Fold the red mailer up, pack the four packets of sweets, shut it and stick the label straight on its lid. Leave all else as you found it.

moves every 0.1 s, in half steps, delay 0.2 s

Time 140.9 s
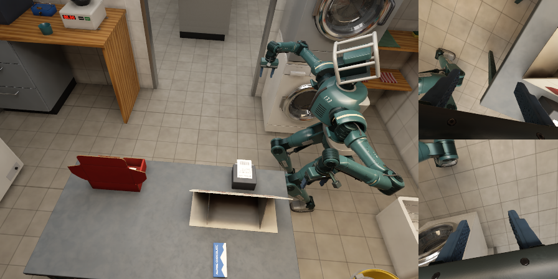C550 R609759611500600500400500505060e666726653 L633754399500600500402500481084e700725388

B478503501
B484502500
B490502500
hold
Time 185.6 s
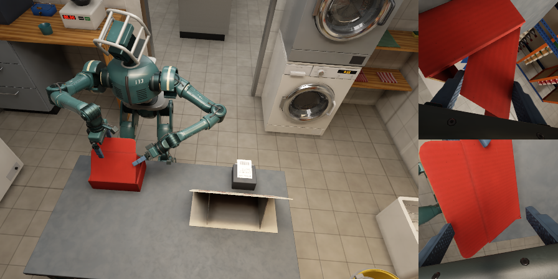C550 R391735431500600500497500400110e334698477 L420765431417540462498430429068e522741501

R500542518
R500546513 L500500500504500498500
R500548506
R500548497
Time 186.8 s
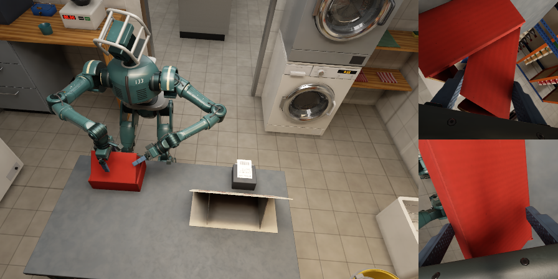C550 R391761429500600501497501400110e331710474 L420765431417540462498430429068e522741501

R501498511494500500500
R500498513494502500475 L500502500501500498510
R501498514 L500502500501500498506
R500496513497500500500 L500502500501502498517
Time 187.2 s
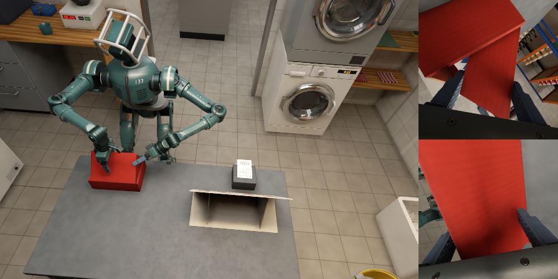C550 R391763429500600500497500400081e331711474 L420765431417541462498430428068e522741501

R501498508 L500500500
hold
hold
L507498501
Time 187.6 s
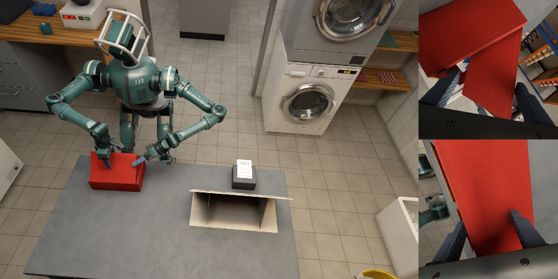C550 R391762431500600497497497400067e329710474 L420766431417542463497431428086e522741501

L533486510
L563474522
L580470526
R500504503500500500500 L583474523
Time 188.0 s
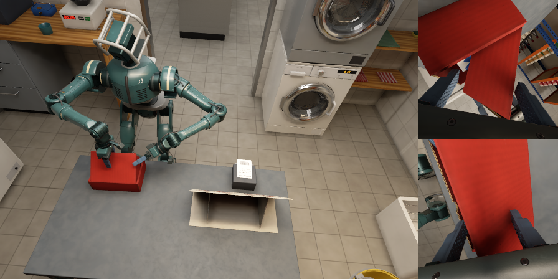C550 R391762431500600497497497400066e329710474 L423764432417542463497431428086e523740503

R500512506489500501500 L585478518
R499520510479500500500 L580482514
R500524513473500501500 L552490507
R500526513473502501500
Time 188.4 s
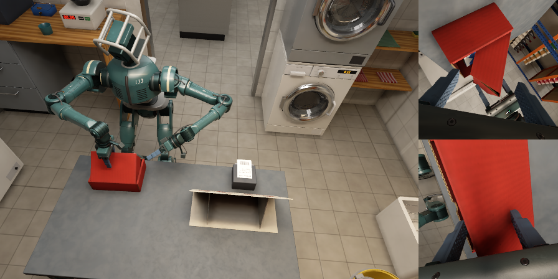C550 R391763432500600494497494400066e327710475 L441759437417542463497431428086e531735517

R499526510473502501500
R499528507475500502500 L498500499
R499528507473500503500
R500526506477500502503
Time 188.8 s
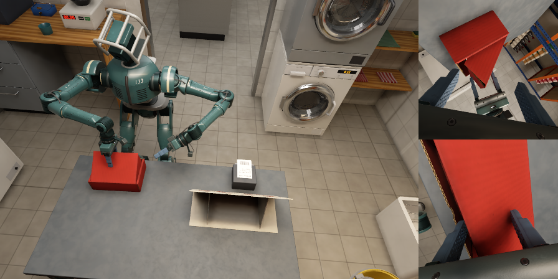C550 R391767434499596473497473404066e322709476 L447757438417541463497431428086e533733521

R500516506496500499500
R500504506517500499500
R499498507527500499500
R501498508528500498513
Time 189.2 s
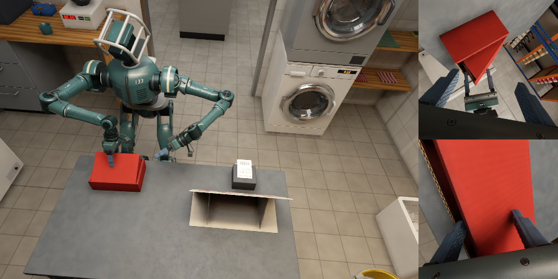C550 R392772435499592460497460408071e320710477 L447757438417542463497431428086e533733521

R500500513524500500500
R501502514518500500517
R501502517517500499500
R501506517515500497517
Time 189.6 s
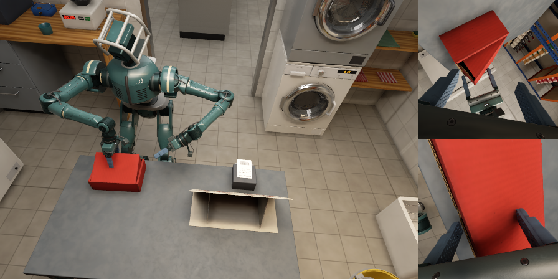C550 R391771437499597476497476403084e321711476 L447757438417542463497431428086e533733521

R502514523516500500500
R502524523516500500500
R500530518
R499530510
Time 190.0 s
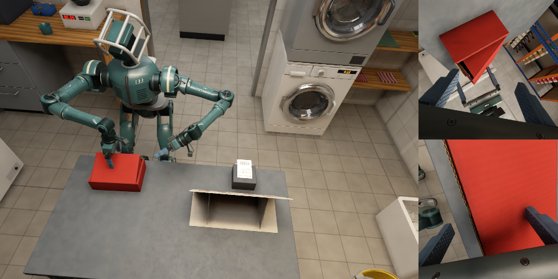C550 R392772441499599486497486401110e322712476 L447757438417542463497431428086e533733521

R500528506
R500522503503500500500
R500514503
hold
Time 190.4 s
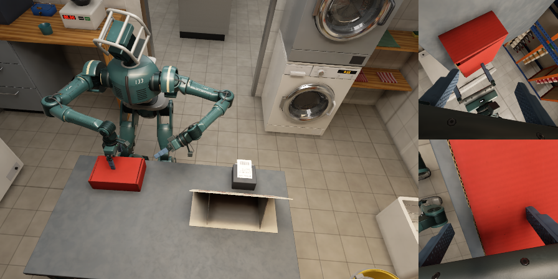C550 R392777443500599490497490401110e322715475 L447757438417542463497431428086e533733521

hold
R499490502 L552502507495490493460
R497470503 L603504518492480485460
R493430505 L628504523490474481460
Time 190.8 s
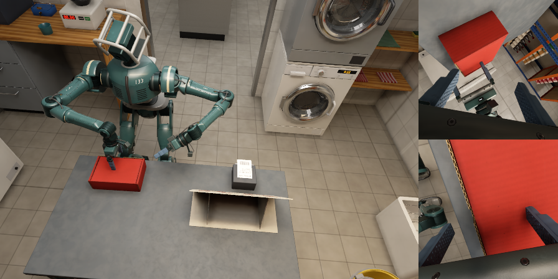C550 R392778443500599490497490401110e322715475 L448757438417542463497430428086e533733521

R479408509e481448516 L625506523490476481460
R445426521503500500500 L625506520490476481465e500440589
R412462535 L625504520490476481500e493454581
R394486544503500500500 L625502523490476481500e489464577
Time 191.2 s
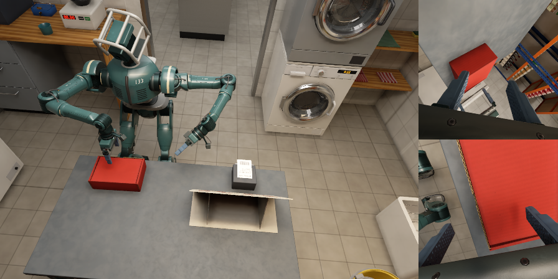C550 R388764445500600491497491400110e319709477 L474758443432549446500426433054e536720540

R390492545504500501500 L625504523491476479500e487472571
R390496545504502501500 L626506521494476479500e486478556
R390496545 L628506523497476479500
R389496547504500501500 L627504524497476479500
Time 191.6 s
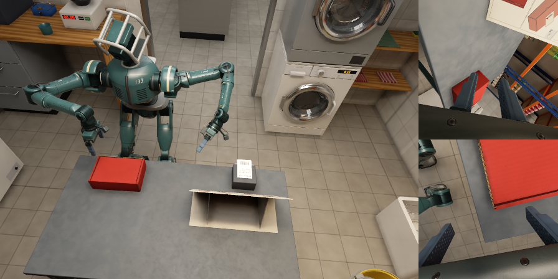C550 R366760453500600493497493400110e300707487 L501759448450553431500421439032e534712557

R389496547504500501500 L627504524497476479500
R389496547 L630504524498474477500
R390496545503502500500 L627504524498474477500
R390496545504502501500 L627504527498476477500
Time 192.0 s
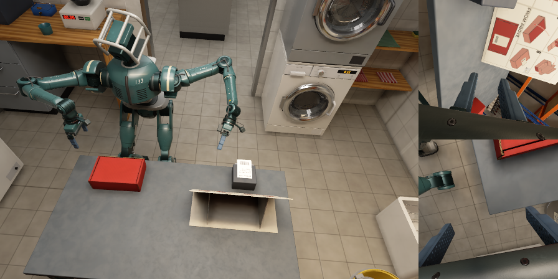C550 R343759463500600495496495400110e282711505 L528760454472557423499420440032e531708566

R390496545504500501500 L620502523497478479500
R390496545504500501500 L576500515498484487500
R389496544
R389496544504502501500
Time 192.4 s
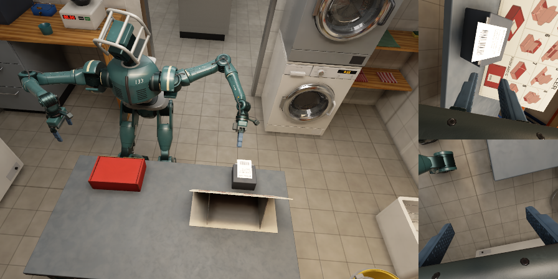C550 R319758473500600497495497400110e270716526 L554760460494559419496419441032e529708570

R397496543 L498502499
R435498526
R477500509
hold
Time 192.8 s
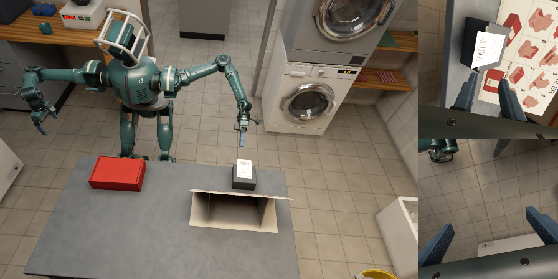C550 R297757482501600500494500400110e267722546 L555760460496559419497419441032e529707570

L500500500
hold
hold
hold
hold
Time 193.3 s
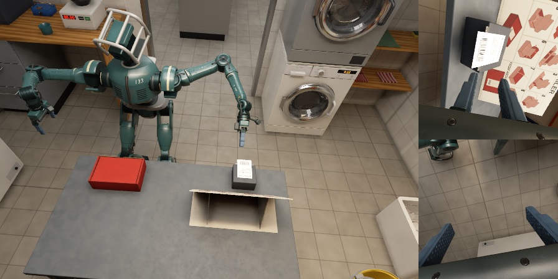C550 R296757482500600500494500400110e266723548 L555760460496559419497419441032e529707570

hold
L505512497486500501500
L511526493473500501500
L515534492467500501500
L515532492467500501500
L512528495470500501500
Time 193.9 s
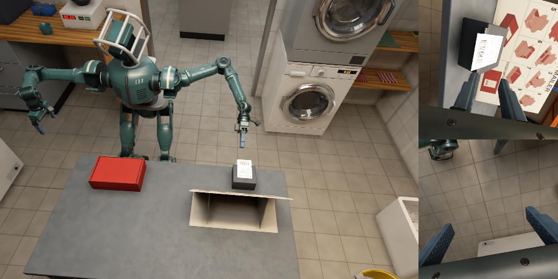C550 R296757482500600500494500400110e266723548 L556763459495551414497414450032e529715572

L514522496473498501500
L513520498475498502500
L512518495473498501500
L511520491473500501500e453642481
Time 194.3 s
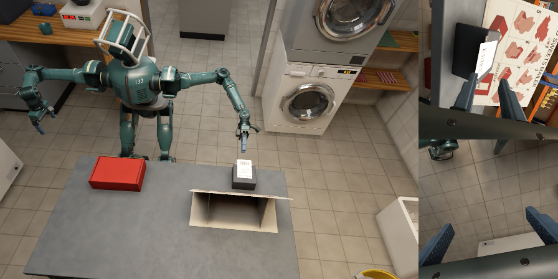C550 R296757482500600500494500400110e266723548 L559769458496530405498405470032e528735575

L505520475480500502500e463614460
L502518457489500501500e480572449
L502510454494500500500e495538451
L501506462e498524462
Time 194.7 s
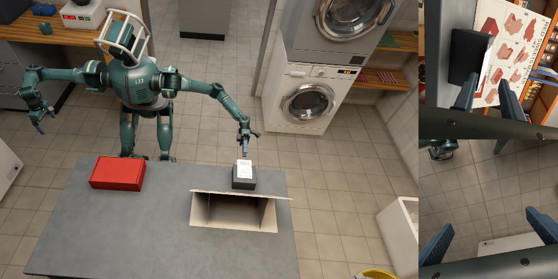C550 R296757482500600500494500400110e266723548 L561775456496513401499401487032e520762571

L501502477e498512477
Le498504493
L500500500
R500502500 L500500500500500500468
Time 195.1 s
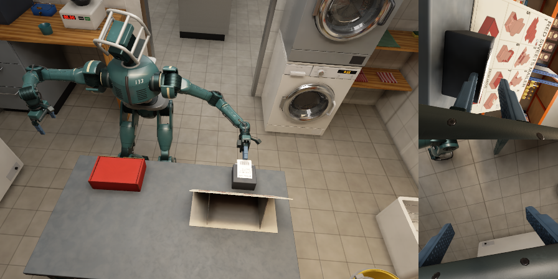C550 R296757482500600500494500400110e266723548 L561776447495510401500401490032e520768562

hold
hold
hold
hold
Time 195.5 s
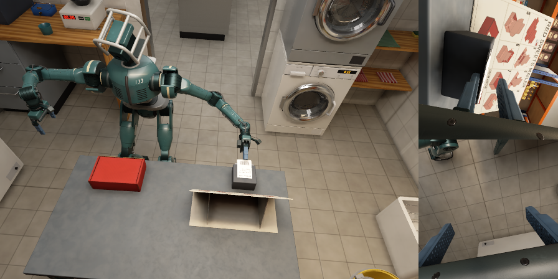C550 R296757482500600500494500400110e266723548 L561776447495510401500401490023e519768562

hold
hold
hold
hold
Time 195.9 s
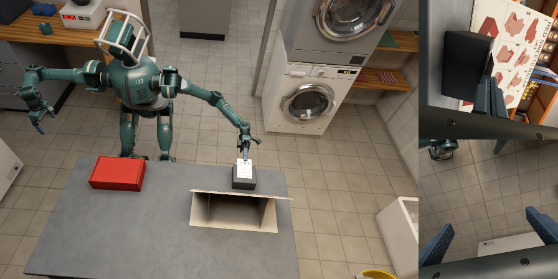C550 R296757482500600500494500400110e266723548 L561776447495510401500401490000e519768562

hold
hold
hold
R529504459500500500460 L500478500
R559506419500498500460e511468404 L500452500503500500500
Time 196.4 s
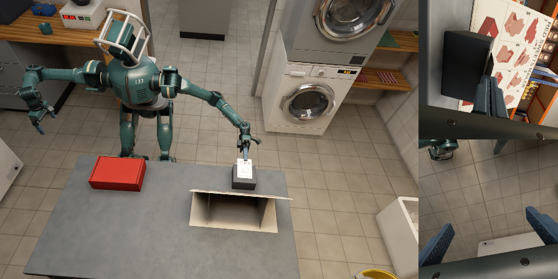C550 R296757482500600500494500400110e266723548 L561776447495510401500401490000e519768562

R569508404500498500460 L500430500520500498500e537428521
R565506408500500500460 L499418502537500497500e551390517
R564508410500500500460 L496420499548500496500e553368503
R564508410498498499460 L493438496555500497500e543378481
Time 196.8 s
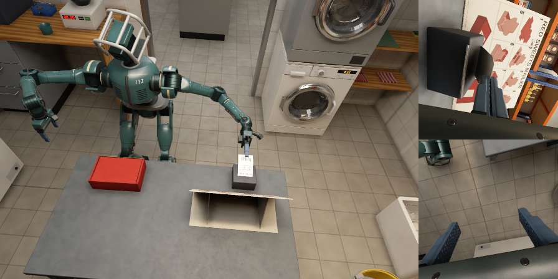C550 R308758466500600500495500400085e268718532 L561765448496520402499402480000e524761565

R567508407498498499460 L480454493552500497500
R569508404498500499460 L459462489544498498500
R570508400499500502460 L430474480528498501500
R570508400499498502460 L401488471513498500500
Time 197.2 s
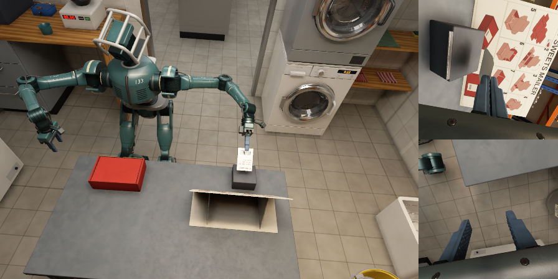C550 R322760447500600501496501400049e277713511 L558752447496554416497416446000e533736562

R572508401498498499464 L385496465
R572510401 L379498462e505492475
R552506426 L378498464e506496463
R524502466 L378498464
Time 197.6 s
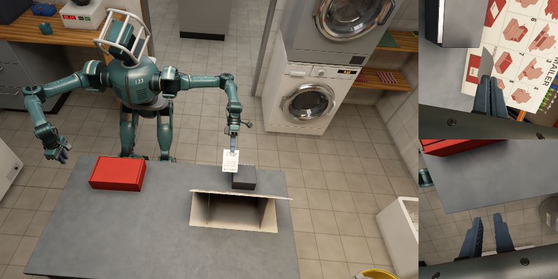C550 R337762426500600501497501400013e294712491 L537749440497562422497422438000e535730557

L380496465
R498500499 L380498465
L381498464
L379498462499500502500
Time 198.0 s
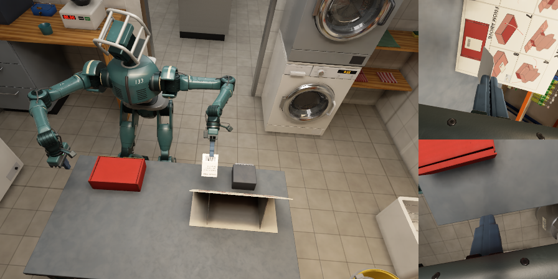C550 R342763419500600500497500400000e304713484 L512749432497562421497421438000e536727547

L380498465
L379500470e477474398
L376500478e468472396
L377498487e460468400
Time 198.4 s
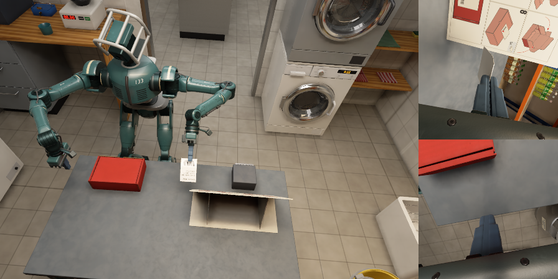C550 R342763419500600500497500400000e303713484 L486748424497562421497421439000e535723528

L376502497
L377502505
L374504508
L374504508
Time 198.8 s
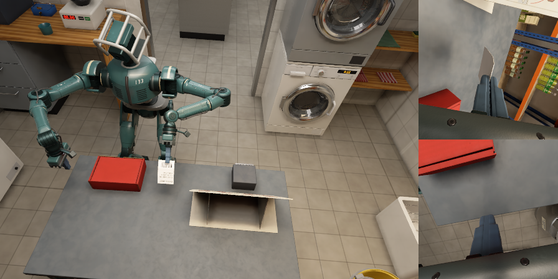C550 R342763419500600500497500400000e303713484 L460749421497562421497421438000e526717506

L376504510e406478409
L376502510e397478417
L375502511e388484425
L375504511e382490435
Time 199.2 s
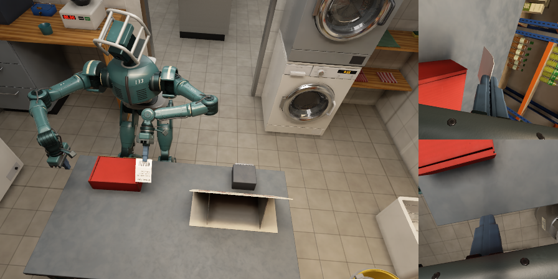C550 R342763419500600500497500400000e303713484 L433749423497562421497421438000e510713485

L379504509e381494448
L384502509499500502500e384496461
L398502508
L417502508
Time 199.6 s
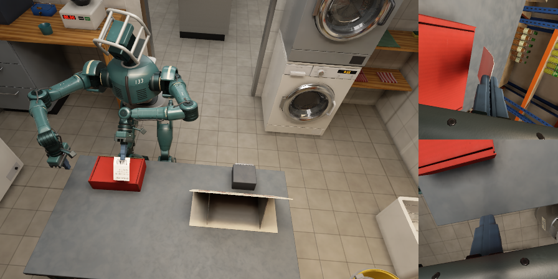C550 R342763419500600500497500400000e303713484 L406750425498562421497421438000e485710471

L448502505
L477500502
hold
L500500500
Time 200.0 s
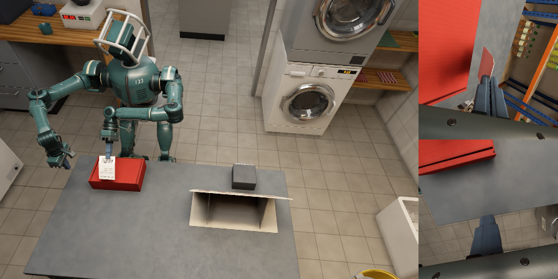C550 R342763419500600500497500400000e303713484 L391750426498561421498421439000e467710467

hold
L500512500
L503530500
L503540505
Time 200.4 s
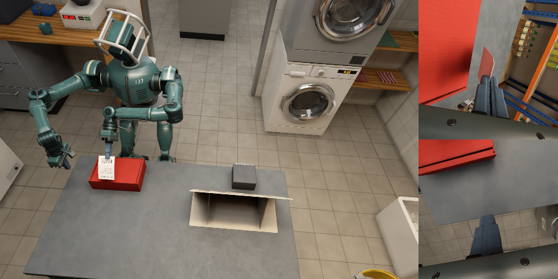C550 R342763419500600500497500400000e303713484 L391750426497561421498421439000e467710467

L503538518
R524504500 L502534528
R564508497 L502532531
R593512496 L502534528
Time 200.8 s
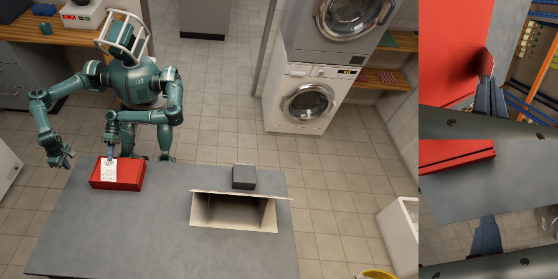C550 R343763419500600500497500400000e303713484 L392758428497561421498421439000e467713466

R600512497e560498470 L502536528
R598514497e564498471 L499536526
R598514497 L500534521
R598514497 L501534514503500500500
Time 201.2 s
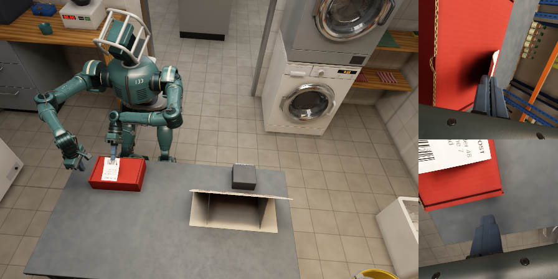C550 R362765419500600500497500400000e313713479 L392765434497561421498421439000e466717466

R597512494 L501528508
R586522495 L500520506
R568540498
R543546500500500500500
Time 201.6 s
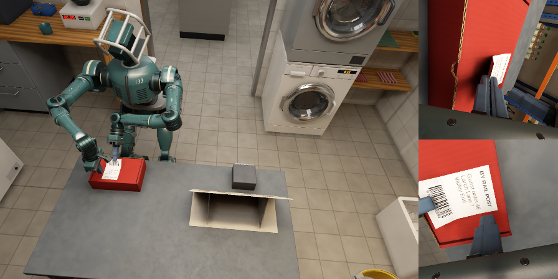C550 R382768418500600500497500400000e329714474 L392772437497562421498421438000e465721465

R518540500 L500498500500500500516
R503526500 L500494497
R498510499 L499490492
L499490492
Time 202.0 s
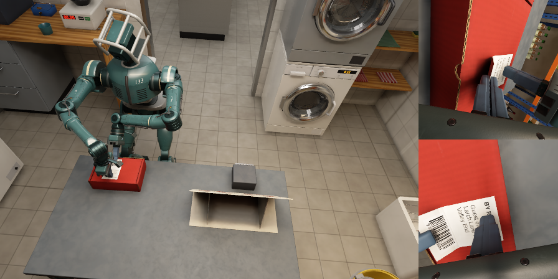C550 R390776418500600500497500400000e338718472 L392772437497562421498421438004e465721465

L500494497
L508486512503500500500
L522470532507500501500
L548466528516500500500
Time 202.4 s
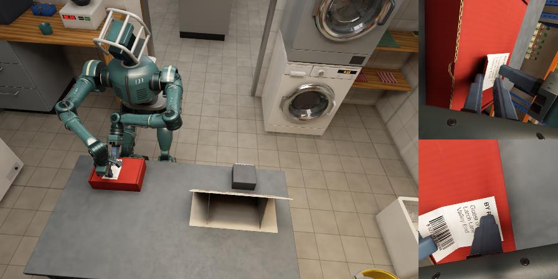C550 R390776418500600500497500400000e337719472 L392771437497562422498422438016e465720465

L571476506525500498540
L587486488534500497540
L592492482535500499540
R499502504 L592494482534500497533
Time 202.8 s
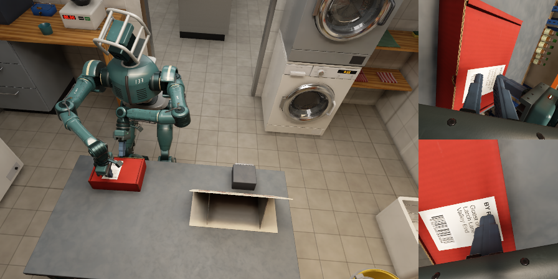C550 R390776418500600500497500400000e337719472 L404764441497572431497431428022e476716467

R499492510 L594498483532500496500
R500486531 L595498484534498497500
R502488559 L597498485533498499526
R500504558 L592490484533500499500
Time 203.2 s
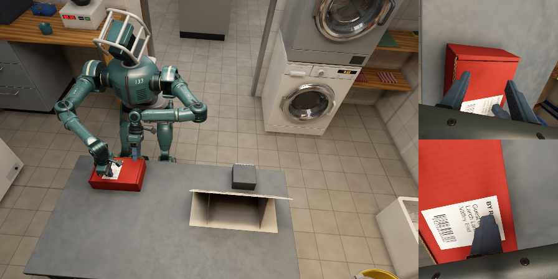C550 R390775419500600500497500400000e337718472 L424764437498587451496451413058e496716475

R501520530 L587480485534500497500
R500520506 L578460485534500497500
R500510500 L567440486532500496500
R499500502 L545448491524500497500e497474503
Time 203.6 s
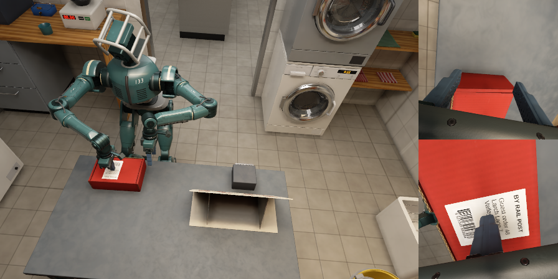C550 R390777428500600500497500400000e329717473 L443760435499597474497474403079e508716484

R500488503 L518474494511500499500
R502484525
R503488558
R502504557
